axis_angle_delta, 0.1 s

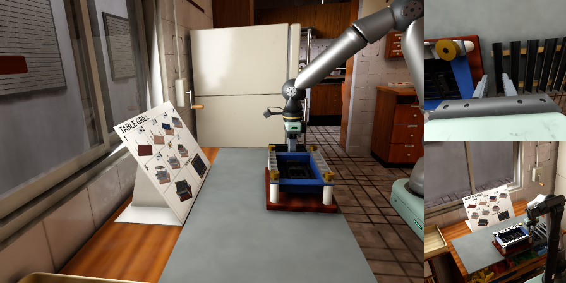R 460 -108 72, 0 0 -100, 1 -100 0, 32. Base. Camera 568 865 410, 17 -94 -29, -98 -17 -5

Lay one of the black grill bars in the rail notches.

position: 0.0 0.0 0.0; gripper: 0.9
base: 0.0 0.0 0.0
